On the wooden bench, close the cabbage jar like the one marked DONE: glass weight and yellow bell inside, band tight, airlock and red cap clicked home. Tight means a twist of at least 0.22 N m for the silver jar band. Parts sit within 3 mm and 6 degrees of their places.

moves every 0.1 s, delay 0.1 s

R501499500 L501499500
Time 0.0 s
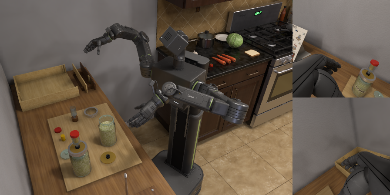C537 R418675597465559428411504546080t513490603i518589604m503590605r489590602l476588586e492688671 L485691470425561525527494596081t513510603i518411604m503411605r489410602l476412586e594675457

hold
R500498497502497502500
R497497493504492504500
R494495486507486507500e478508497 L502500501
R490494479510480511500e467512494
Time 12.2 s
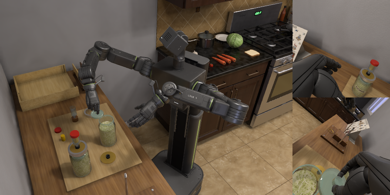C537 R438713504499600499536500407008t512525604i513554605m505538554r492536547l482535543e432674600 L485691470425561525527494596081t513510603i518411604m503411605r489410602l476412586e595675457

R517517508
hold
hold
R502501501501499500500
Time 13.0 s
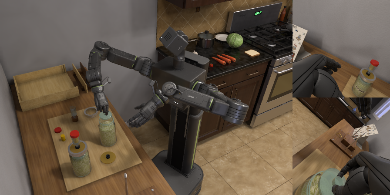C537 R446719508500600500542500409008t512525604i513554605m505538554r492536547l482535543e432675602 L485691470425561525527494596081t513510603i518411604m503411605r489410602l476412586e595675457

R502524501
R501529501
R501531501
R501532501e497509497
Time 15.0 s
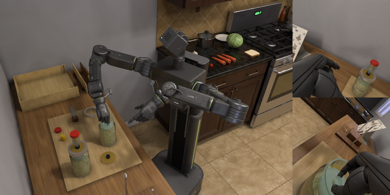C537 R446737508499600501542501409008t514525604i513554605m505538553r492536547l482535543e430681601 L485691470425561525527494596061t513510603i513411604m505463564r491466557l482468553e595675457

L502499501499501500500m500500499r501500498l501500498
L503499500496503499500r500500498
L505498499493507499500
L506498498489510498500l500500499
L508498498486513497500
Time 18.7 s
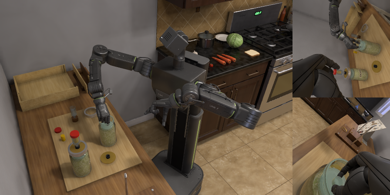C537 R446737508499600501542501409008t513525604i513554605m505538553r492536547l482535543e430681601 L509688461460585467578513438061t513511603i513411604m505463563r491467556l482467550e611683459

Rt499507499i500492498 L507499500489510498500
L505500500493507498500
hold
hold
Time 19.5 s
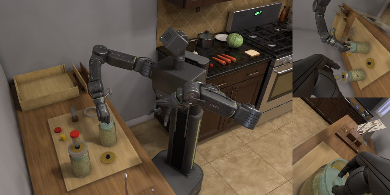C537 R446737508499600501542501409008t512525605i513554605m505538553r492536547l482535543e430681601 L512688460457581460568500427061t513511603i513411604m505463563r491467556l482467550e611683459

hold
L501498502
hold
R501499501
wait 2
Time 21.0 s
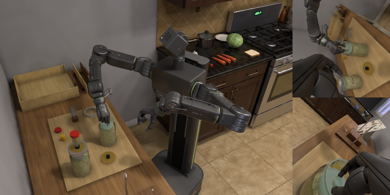C537 R446737508499600501542501409012t512522605i513556605m505538553r492536547l482535543e430681601 L494706465461585466565499424030t513490605i513431605m505463562r491466556l482467550e597683454

R501480501m500500505r500499504l501499504 L453550516503504497500i499497500m500500501e448510495
R501468501m500500504l501499503 L453550515503504496500
R500459502500501501500m500501503r500500502l501499503e505486502 L453550515503504496500
R493456505499503503500m500500502e506484507 L453550515503503496500
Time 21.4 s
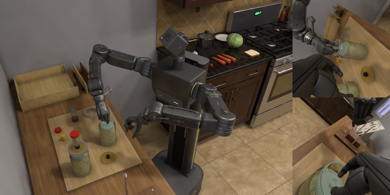C537 R446732508499600501542501409012t513522605i513556605m505537559r492534552l482533548e430680601 L479722470463588470561499421026t513487605i513434605m505464563r491466555l483467550e581687452

R484460510498505505500m500500502r500500502 L454551515503503497500
R470477518497509509500l500500501 L454551514503503497500
R458497524496512512500r500500502 L455552514503504497500
R450514529496515514500m500500501e501514533 L459550513503504497500
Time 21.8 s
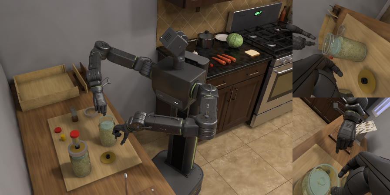C537 R441720510494600499537502407012t513522605i513556605m505537561r492534554l482533549e432676606 L464738475466591475558499419026t513487605i513434605m505463563r491466555l483467550e563694454

R448523530495515514500e501520535 L465547511503503497500
R450526528496515514500e500525531 L477539508502502498500
R455525525496514513500 L488530504
R465520520497511511500 L496518502
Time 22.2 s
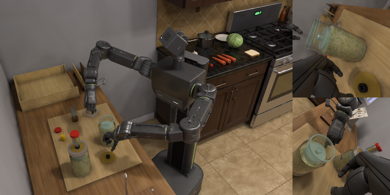C537 R424725519479598496521501402012t513522605i513556605m506537562r492534555l482533550e432682617 L452754479469593480555500417026t513487605i513434605m505463563r491466555l483467550e549704458

R475514515498508509500
R486507509
hold
hold
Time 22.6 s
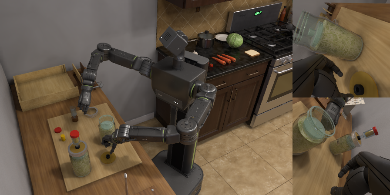C537 R413731525469595497511500401012t513522605i513556605m506537562r492534555l482533550e433688623 L450759479469593480555500416026t513487605i513434605m505463563r491466555l483467550e547706459

hold
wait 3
L502499499
hold
hold
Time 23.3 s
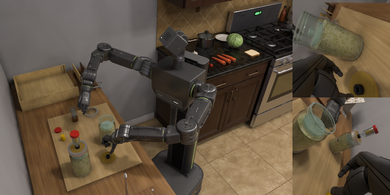C537 R413731525468595497511500401012t513522605i513556605m506537562r492534555l482533550e433688623 L450759479469593480555500416026t513487605i513434605m505463563r491466555l483467550e547706459

hold
hold
L502505499
L502512497
L501520495
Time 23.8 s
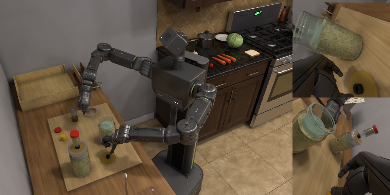C537 R413731525468595497511500401012t513522605i513556605m506537562r492534555l482533550e433688623 L450760479469593480555500416026t513487605i513434605m505463563r491466555l483467550e548707459

L500525495e495514504
L500523496
L500519497
hold
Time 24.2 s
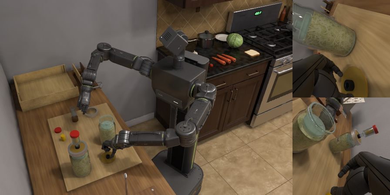C537 R413731525468595497511500401012t513522605i513556605m506537562r492534555l482533550e433687623 L450767477469593480555500416026t513487605i513434605m505463563r491466555l483467550e547711460

L501505500
hold
hold
hold
Lt500497500i500503500
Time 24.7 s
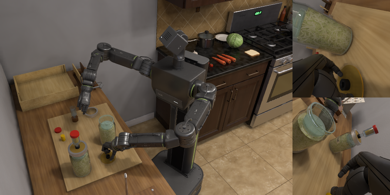C537 R413731525468595497511500401012t513522605i513556605m506537562r492534555l482533550e433687623 L450769477469593480555500416026t513487605i513434605m505463563r491466555l483467550e546712461

Lt500491500i500508500
Lt499488500i500512500
Lt500488500i501511500
Lt500498500i500502500m500500499
Lt501494498i501506498m500500498r500500499l500500499
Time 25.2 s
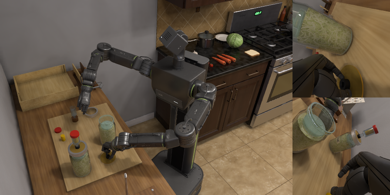C537 R413731525468595497511500401012t513522605i513556605m506537562r492534555l482533550e433687623 L450769477469593480555500416010t512477605i513444605m505463563r491466555l483467550e546712461

Lt501490497i501510497m500500497r500500497l500500498
hold
L502498500m500500497l501500498
L502490500r500500498l501500498
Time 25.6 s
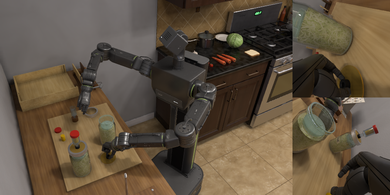C537 R413731525468595497511500401012t513522605i513556605m506537562r492534555l482533550e433687623 L450769477469593480555500416008t513475604i513446605m505463560r491466553l482467548e546712461

L501481500t500492498i501507498m500500497r500500498
L498469501t500495499i500504499r500500498l500500498
L495458501500499500500t500496499i500503500m500500497r500499498
L490448502500498500500m500500499l500499499e490472503
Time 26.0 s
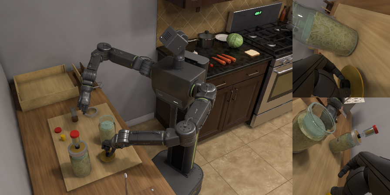C537 R413731525468595497511500401012t513522605i513556605m506537562r492534555l482533550e433687623 L449763477469593480555500416009t512476604i513446605m505463557r492466551l483467546e547710460

L486441503l500499500e485468507
L482436505500497500500i501504499e482466511
L481434508e481467514
L480434511500497500500e480469517
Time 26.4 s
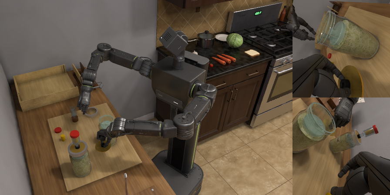C537 R413731525468595497511500401012t513522605i513556605m506537562r492534555l482533550e433688623 L444744478470593479557500418009t512475604i513445606m506463556r492465550l482466545e543700462

L480435514500497500500m500500501r500500501e478467521
L481437520500497500500t501495499i501506499
L482440526500497501500t501494498i501507498m500500499r500500499
L485449537500497501500t501493498i501508498r500499498l500499499
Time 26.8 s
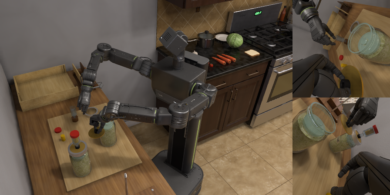C537 R413731525468595497511500401012t513522605i513556605m506537562r492534555l482533550e433688623 L437724483471593478560500420009t513475604i513445606m506463557r492465550l482466545e537689468

L491460546500497501500t501492498i501508497m500500498
L505481552500497500500t501490497i501509497m500500498r500499498l500499498e499478510
L519501553500497500500e509481500
L531516544m500499498e518484491
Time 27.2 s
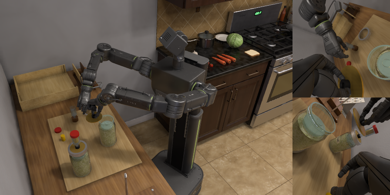C537 R413731525468595497511500401012t513522605i513556605m506537562r492534555l482533550e433688623 L435712497472593477562500422008t513475604i513447605m506463554r492464548l482465544e532681474

L537523533501498500500e522489487
L531523521
L522521512
L512513506500500500500
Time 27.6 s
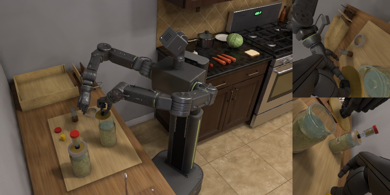C537 R413731525468595497511500401012t513522605i513556605m506537562r492534555l482533550e433688623 L445719508472593476564500423008t513474604i513446605m506462553r492464548l482465543e539676471

L506507502
Lt500495499i500506499
Lt500497500i500503500m500500501
Lm500501502r500501501l500501501
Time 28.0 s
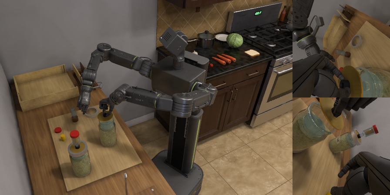C537 R413731525468595497511500401012t513522605i513556605m506537562r492534555l482533550e433688623 L446722508472593476564500423008t513475604i513446605m506462553r492464548l482465543e540676470

Lm500501503r500501502l501501502
L502503501500500501500t500495499i501505499
L503510501500500503500
L504515501500500504500
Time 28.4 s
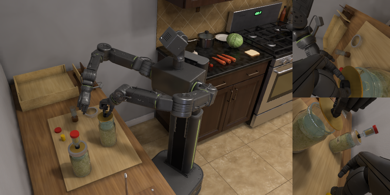C537 R413731525468595497511500401012t513522605i513556605m506537562r492534555l482533550e433688623 L446722509471593476564500423008t513475604i513446606m506463555r492465549l482466545e540676470

L504517500
L503514500
hold
hold
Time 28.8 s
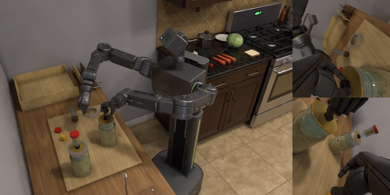C537 R413731525468595497511500401012t513522605i513556605m506537562r492534555l482533550e433688623 L447727509469592476564502423008t512475604i513446606m506463556r492465550l482466545e541678468

hold
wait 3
Ri500501501
Rt500494501i499509501m499501505r500500501
Rt500477501i500527498m499508519r499501512l500499504
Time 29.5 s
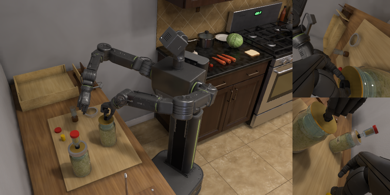C537 R413731525468595497511500401012t513522605i513557606m505537562r492534555l482533550e433688623 L447728509469592476564502423008t512475604i513446606m506463556r492465550l482466545e541678468

Rt498460494i501538492m497537534r497519534l499506524
Rt498456485i502543484m499566525r495554539l495534538
Rt500467483i503529486m501566508r496575519l490566521
Ri503516490m500542494r500560499l492567496
